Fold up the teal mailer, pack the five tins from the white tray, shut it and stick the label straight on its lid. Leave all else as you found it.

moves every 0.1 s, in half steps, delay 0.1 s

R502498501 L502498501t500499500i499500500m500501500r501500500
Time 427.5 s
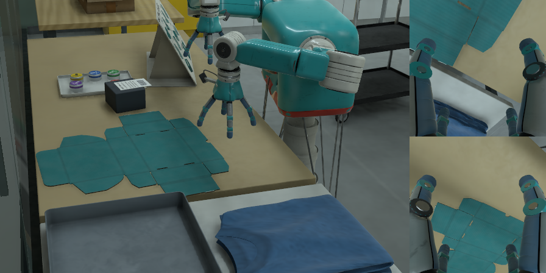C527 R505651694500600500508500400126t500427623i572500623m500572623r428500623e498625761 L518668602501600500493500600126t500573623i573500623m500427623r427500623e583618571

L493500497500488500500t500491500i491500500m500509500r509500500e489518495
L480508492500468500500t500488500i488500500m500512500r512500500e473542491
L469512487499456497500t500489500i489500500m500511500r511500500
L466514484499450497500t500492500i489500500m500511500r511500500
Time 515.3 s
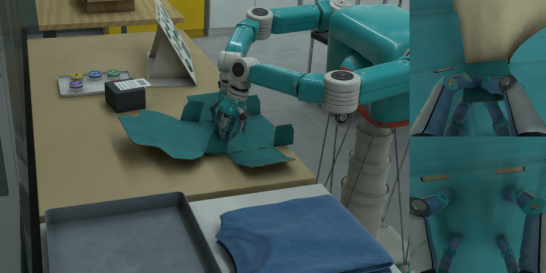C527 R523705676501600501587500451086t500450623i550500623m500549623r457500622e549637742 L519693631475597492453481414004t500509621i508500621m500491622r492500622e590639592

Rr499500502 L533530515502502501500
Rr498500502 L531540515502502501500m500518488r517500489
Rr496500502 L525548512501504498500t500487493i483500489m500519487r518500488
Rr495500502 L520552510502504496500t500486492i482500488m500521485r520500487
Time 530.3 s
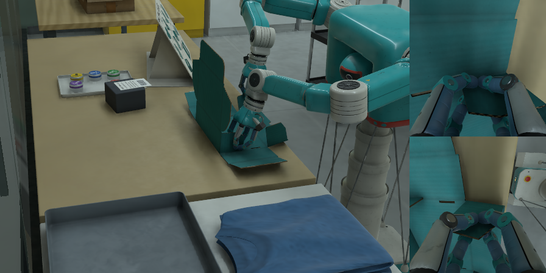C527 R541691700489599497588509453002t500492622i509500622m500508622r492500622e546622772 L529703634470595491456478413004t500509621i508500621m500492620r492500621e594643586

R474494489510502465500t500505497i487501493m500489494r511501494 Li490498494r507498496
R474496489510500465500t500506497i486501492m500488493r512501493 Li490498494r507498497
R474496489511500463500t500507496i484501490m500487492r514501492 Li490498494r507498497
R473498491511502463500i483501490r514501492 Li490498494r507498497
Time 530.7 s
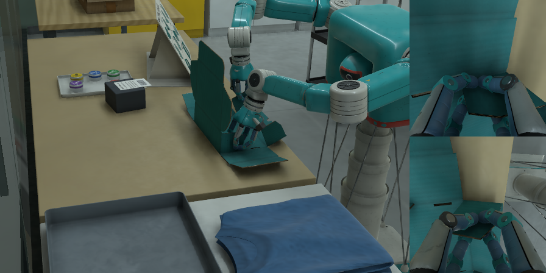C527 R536690698516599505588488453002t500492621i510500623m500508622r492500622e545625766 L529703634470595491456478413004t500509621i508500621m500492620r492500621e594643586

R474502489511502463500i484501490r513501492 Li490498494r507498496
R476504490510500465500t500506497i484501490r513501492 Li490498494r507498496
R480506492506500479500 Li490498494r507498496
R483504493503502493500i484501490r513501492 Li490498494r507498497
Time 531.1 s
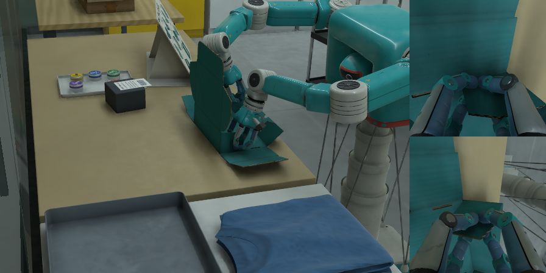C527 R531690696540591512582470452002t500492621i510500623m500508621r492500622e546632754 L529703634470595491456478413004t500509621i508500621m500492620r492500621e594643586

R489504495i484501490m501488493r513501492 Li490498494r507497497
Ri484501491m501488493r513501493 Li490498494r507497497
Ri484501491m501489493r513501493 Li490498494r507497496
Rt500505497i484502491m501489493r513502492 Li490498494r507497496
R498504499502500501500t500504498i488501493m501491495r510501494 Li489497494m499510495r508497496
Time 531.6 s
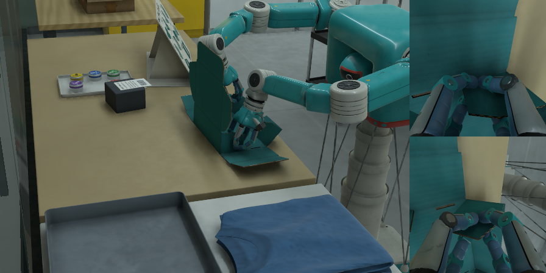C527 R529690696542590512582469451002t500492622i510500623m500508621r492500622e547633749 L529703634470595491457478413004t500509621i508500621m500492620r492500621e594643586

R493506501501492503500t500501499i496500498m500497498r503500498 L502508501501498498500t500496498i489497493m499510494r508497496
R487508501501486503500t500500499i501500500m500501500r499500500 L501508503501492498500i489497493r508497496
R481510499500488504500t500501500i501500500m500499500r500500501 L501508503501490498500i488497493m499511494r508497496
R476512496500496506500t500501500m500499500r501500500 L502508501501490498500i488497493m499511494r509497496
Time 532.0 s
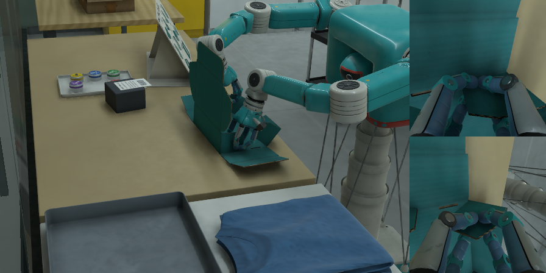C527 R528691696541590515585469457004t500491621i511500622m500509622r491500622e547633747 L529703634470595490460478411004t500509621i508500621m500492620r492500621e593644587

R475514492498500510500i499500500 L502508501i489497493m499511494r508497496
R476516490497500514500r502500499 Li489497493m499511494r508497496
R477522493496500516500i496500499m500498499 Li489497493m499511494r508497496
R479524494495502517500i494500498r502500499 Li489497493m499511494r508497496
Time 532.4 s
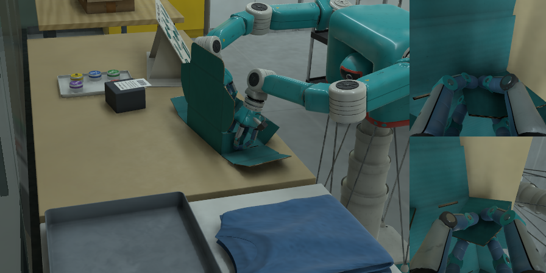C527 R522693694534593513587474459004t500492622i515500624m500509622r491500623e548634744 L529703634470595489463478410004t500509621i508500621m500492620r493500621e593644587

R481522494494502519500i493500498m500498499 Li489497493r508497495
R485518494494500519500i492500497r503500498 Li489497493r508497495
R489518495495500517500i492500497 Li489497493m499511494r508497496
R493516497494502515500i491500497m500499500 L500508500i489497493m499511494r508497496
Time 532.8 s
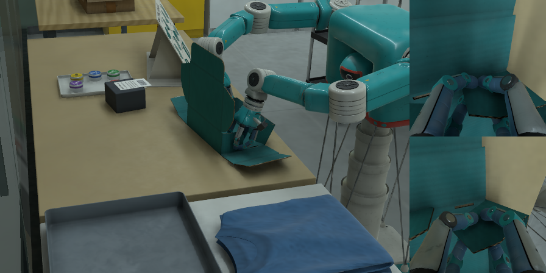C527 R519696693522597509590483460003t500491622i514500624m500508622r491500622e547633747 L529703634471595489463478410004t500509621i508500620m500492620r493500620e593644587

R496512498496506509500i491500497 L494508500501504498500i489497493m499511494r508497496
R501508498498508504500i490500496 L486508498501508498500i489497494m499511494r508497496
R501506498502510501500r504500498 L478508495499512497500i489497494m499511494r508497496
R501506498502512501500i490500495m500499499 L477508497499512497500i489497494m499511494r508497496
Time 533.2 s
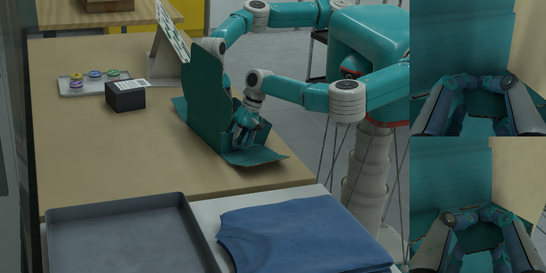C527 R518697693517598505589487457004t500491622i513500624m500508622r491500622e546633750 L527703633470595490460479411004t500509621i508500620m500492621r493500620e593644588

R502506501502512501500t500502499 L477508499500512500500i489497494r508497496
R502506501500512500500i490500495r505500498 L480508501500512500500i489497494r507497496
Ri490500495 L488508502i489497494m499511493r507497496
Li489497494m499511493r507497496
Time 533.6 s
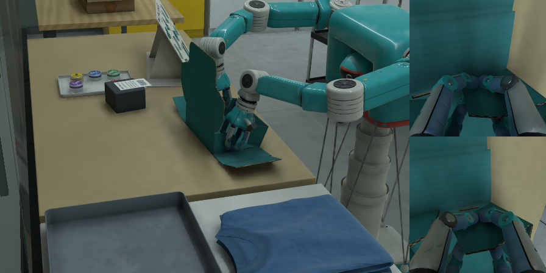C527 R517697693517598504586487450003t500491622i512500623m500508622r491500622e546633751 L522703633470595492454478414005t500510621i508500620m500492621r493500620e592644589

Ri489500494r506500498 L497508501501502498500t500495498i489497494r507497497
Li489497494r507497497
Li489497494r507497497
Rt500502499r506500498 Li490497494r507497496
R500508500503498499500i488500494m500498499 Li490497494r507497496
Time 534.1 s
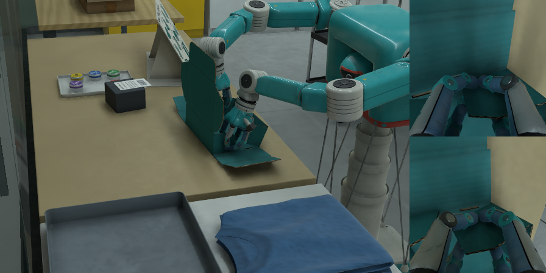C527 R517697693517598504586487450003t500491622i512500623m500508622r491500622e546633751 L522703633470595493454479414005t500510621i508500621m500492621r493500621e592644589

R495512502503486497500r507500498 L499508502500498500500i490497494r507497496
R490518503502476494500 L500508500500494500500i490497494r507497496
R487522501503482493500t500503499i489500494 L502508501501490498500i490497494r507497496
R490524498i490500494r507500497 L502506501499490497500i490497494r507497496
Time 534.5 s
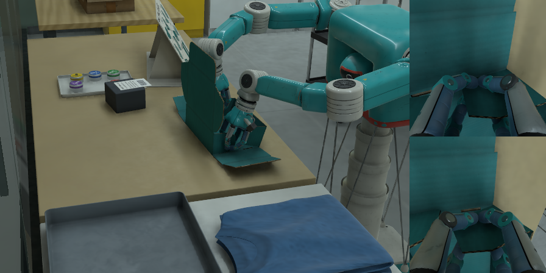C527 R516698693519598506590485458004t500491622i510500622m500508622r491500623e547634748 L522703633469595492456478413005t500510621i508500620m500492620r493500621e592644590

R494522500504498495500 L502506501499490497500i490497494r507497496
R496520500r507500496 L504506500501490498500i490497494r508497496
Ri492500496m500497499 Li490497494r508497496
Li490497494r508497496
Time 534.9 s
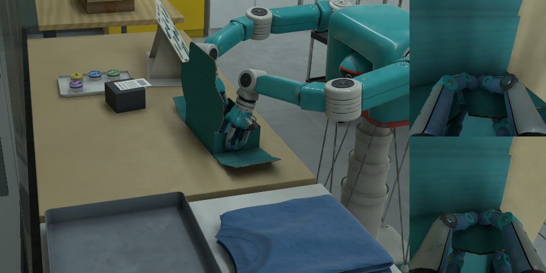C527 R514701692523597508590482461004t500492622i508500621m500509622r492500623e549637742 L522703633471595489463478410004t500509621i508500620m500492620r492500621e591644590

Ri493500497r507500496 Li490497494m499511494r508497496
Rm500496498 Li490497494m499511494r508497496
Li490497494m499511494r508497496
Rt500503498i494500497m500495498r507500496 Li490497494r508497496
Rt500501500i497500499m500498500r505500498 Lt500494497i488497493m499513492r510497494
Rt500504498i493500497m500493497r509500495 Lt500493496i487497492m499514491r511497493
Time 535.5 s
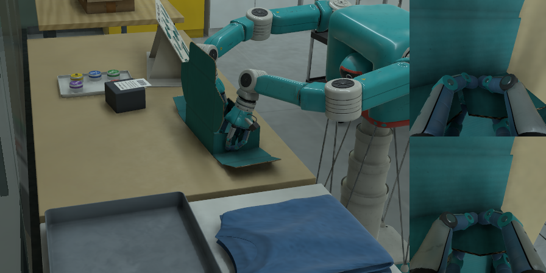C527 R514701692523597508590482461004t500492622i509500621m500509622r492500622e549638742 L522703633471595489463478409004t500509621i508500621m500492620r492500621e591644590

R501506503504502500500t500508495i488500493m500487492r515500491 Li486497492m499514491r512497493
R506506502t500510494i485500491m500485490r517500489 L504506502i486497491m499514491r512497493
R514506503502504501500m500486491r516500490 L508506501501504498500i486497491m499515491r512497493
R522506505500506500500m500485491r517500490 L510506502501506498500t500493496i486497491r512497493
R526506504502508501500t500510494i484500490m500485490r518500489 L512506503501506498500i485497491m499515490r513497493
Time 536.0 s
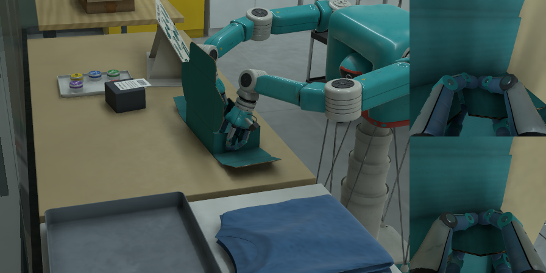C527 R515701692523597509590482460002t500492621i508500621m500508621r492500622e548637743 L523703633471595490462479410003t500509621i508500620m500492620r493500621e591644590

R531506504502508501500 L513506501498508499500i485497491m499515490r513497493
R535504505502508501500 L514506502498510499500i485497491m499515490r512497493
R536504506500510500500 L514506502501510498500i485497491m499515490r512497493
R536504506500510500500 L514506502501510498500i486497491m499515490r512497493
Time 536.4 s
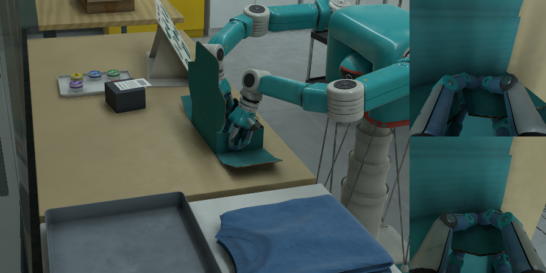C527 R521701693523597507588482455002t500492621i508500621m500508621r492500622e547636749 L525703633470595491457478412003t500509621i508500621m500492620r493500621e592644588

R533506505503510499500 L514506503501510498500i486497491m499515491r512497493
R528506505503508499500 L512506503501508498500i486497491m499515491r512497493
R520506504 L508506501i486497492m499515491r512497493
Li486497492m499515491r512496493
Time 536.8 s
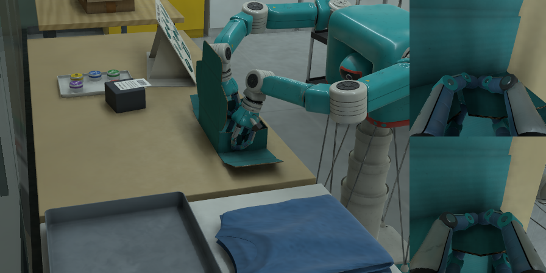C527 R527701694524597506584482449002t500492621i508500621m500508621r492500622e546635754 L527703634470595493452479415003t500509621i508500621m500492620r493500621e594644586

Li486497492m499515491r512496493
Li486497492m499514491r511496493
Li487497492m499514491r511496493
Lt500494496i487497492m499514491r511496493
L503506499499500502500t500494497i487497492m499514491r510496494
L504506500496500516500t500495497i488497493m499513492r510496495
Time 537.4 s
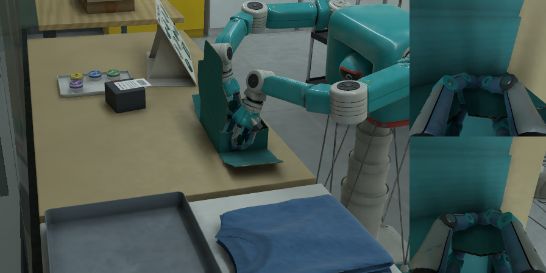C527 R527701694524597506584482449002t500492621i508500621m500508621r492500622e546635755 L528703634470595494451479415003t500509621i508500621m500492621r493500621e594644586

L504506500490500530500i489497493m499513492r509496495
L504506500489500539500i489497494m499512493r509496495
L504508500490500539500i489497494m499512493r509497495
L503514499490498539500t500495498i490497494m499512493r509497495
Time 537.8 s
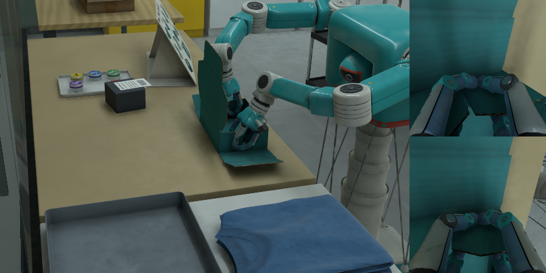C527 R527701694524597506584482449002t500492621i508500621m500508621r492500622e546635755 L528703634453587488456465417004t500509621i508500621m500492620r492500621e596645583

L503520499489498537500i490497494m499511493r509497494e508530497
L502520501493498523500i490497495r509497495
L501520503495498511500t500494496m500509495r510500494
hold
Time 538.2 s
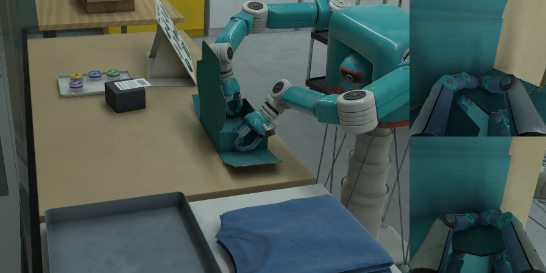C527 R527701694524597506584482449002t500493621i508500621m500508621r492500622e546635755 L528703633435574485466453419004t500509622i509500620m500492620r492500621e598648581

hold
hold
hold
R500498500500500500500
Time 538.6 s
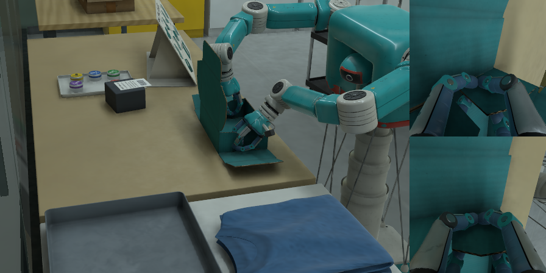C527 R527701694524597506584482449002t500493621i508500621m500508621r492500622e546635755 L528703634435575486465454418004t500509621i508500620m500492620r492500621e598648581

hold
Ri483499489
hold
Rt500509495i485499491m500487492r516499490
Rt500504498i494500497m500494497r507500497 L502520501
Rt500499500i501500500m500501500r499500500 L502518501493498512500
Rt500498500i502500500m500502500r498500500 L502518501491498516500
R500498500t500497500i503500500m500503500r497500500 L503518499491496516500
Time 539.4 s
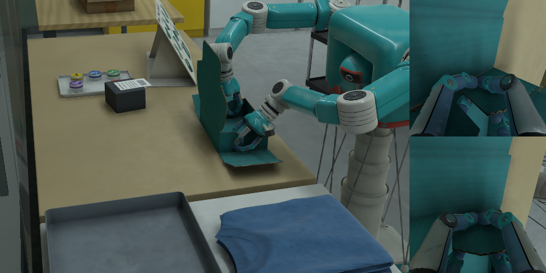C527 R527701694524597505584482449004t500492622i509500621m500509622r491500623e546635755 L528703634435574486465454418004t500509621i508500621m500492620r492500621e599648581

R502462501500502506500t500496500i504500500m500504500r496500500
R503414503498502514500t500488501i513500501m500512501r487500500
R498392516494500519500t500481501i521500501m500518501r480500500
R491406533492500519500t500485501i516500501r484500500 L502522501
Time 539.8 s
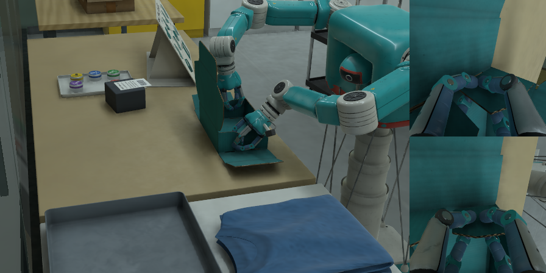C527 R528693694519598505584486448015t500486622i514500622m500514622r486500622e545629758 L528702634433572485467452419004t500509621i508500621m500492620r492500621e599648581

R474442563489500515500i509500501r490500501
R458478593489500511500t500497500
R449498613489500506500
R449502615489500506500
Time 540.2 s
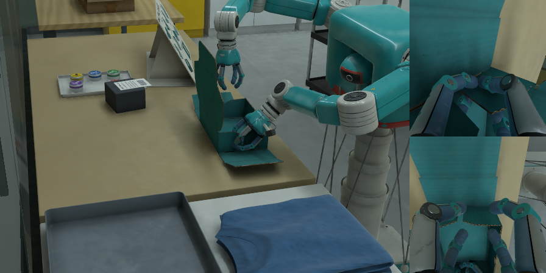C527 R522680706507600498586492449044t500471623i529500623m500528623r471500623e546621774 L528702634433572485467452419004t500509621i508500621m500492620r492500621e599649581

R455516611489502506500m500501500
R461534607488502504500
R467552603489500500500
R473564597490500498500
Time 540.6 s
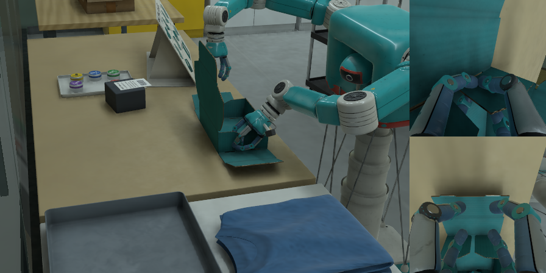C527 R512684730504599488586491449046t500470623i529500623m500529623r471500623e552624796 L528702634433572485467452419004t500509621i508500621m500492620r492500621e599649581

R484548565
R494518526498500499500
hold
hold
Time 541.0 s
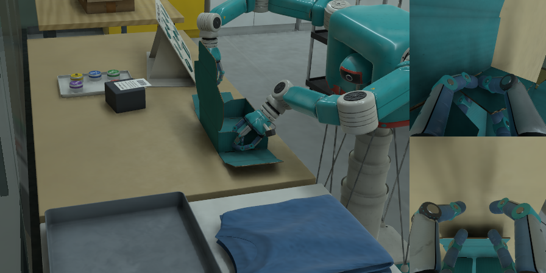C527 R509694744505599484586487450046t500470623i529500623m500530623r471500623e555629805 L528702634433572485467452419004t500509621i508500621m500492620r492500621e599649581

hold
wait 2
R499498497
hold
hold
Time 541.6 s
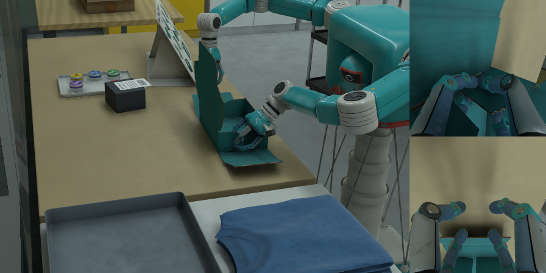C527 R508694743505599484586487450046t500470623i529500623m500530623r471500623e555629804 L528702634433572485467452419004t500509621i508500621m500492620r492500621e599649581

hold
R494526498t500493500i507500500m500507500r493500500
R490550492t500485500i516500500m500515500r484500500
R495546476496500498500
R502524464488500497500i510500500
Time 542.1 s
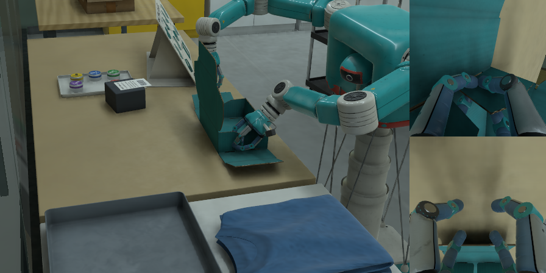C527 R508700743505599484586487450058t500464623i535500623m500535623r465500624e554632803 L528702634433572485467452419004t500509621i508500621m500492620r492500621e599649581

R505504465478500495500
R506490474470500494500
R506482474466500493500
R507480473464500492500m500503501
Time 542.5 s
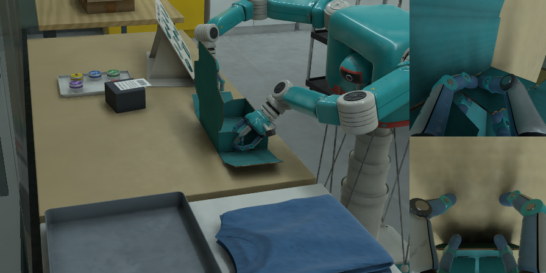C527 R508702736508595470585477452074t500456623i545500623m500543623r456500623e554636803 L528702634433572485467452419004t500509621i508500621m500492620r492500621e599649581

R508476469464500492500m500504501
R507472466467500491500r498500500
R510468459474500494500m500504500
R513466451484500496500e495496491
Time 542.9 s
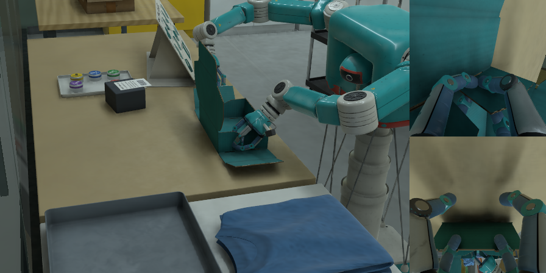C527 R510697730514583447583461460075t500455623i545500623m500544623r455500623e556640806 L528702634433572485467452419004t500509621i508500621m500492620r492500621e599649581

R514468445e489484480
R513466441502500501500
R517472438509500504500
R518480436516500504500m500501500
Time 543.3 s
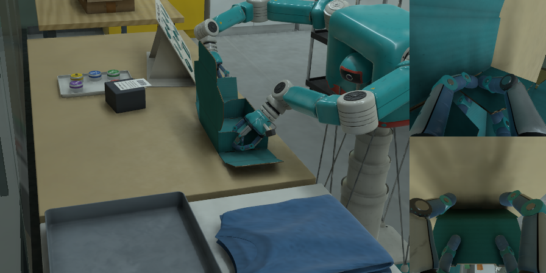C527 R513690719516580442582457463077t500455623i545500623m500546623r455500623e554638802 L528702634433572485467452419004t500509621i508500621m500492620r492500621e599648581

R516488433514500503500
R514494434510500502500m500501500
R513500441508502501500r501500500
R512502449506502502500r501500500
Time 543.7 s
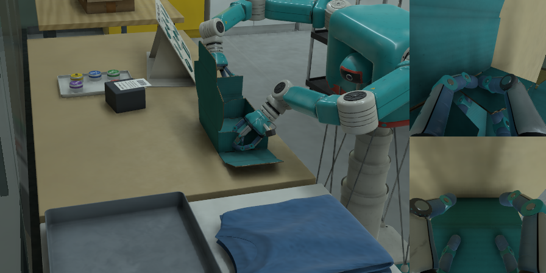C527 R516688705514585449583462459077t500455623i545500623m500546623r455500623e549634792 L528702634433572485467452419004t500509621i508500621m500492620r492500621e599648581

R510508459506500502500
R508512464508500501500m500501501
R508518469512500503500m500503501r499500500 L503522499494498510500
R507522477514500503500m500504501
